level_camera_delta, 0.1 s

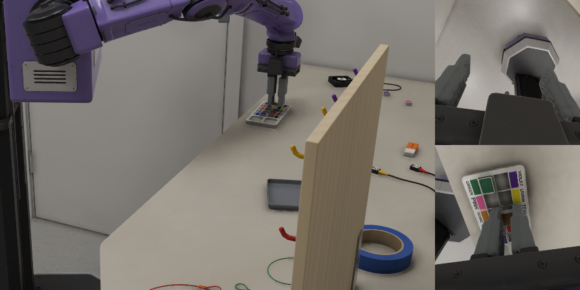R 170 562 1657, 0 100 0, 94 0 -33, 15. L 30 396 1862, 0 100 0, 9 0 -100, 94. Base. Camera 598, 2 38 92, 100 -4 0

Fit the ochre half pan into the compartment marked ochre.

R489494504500500500485 L500500500 B500500500
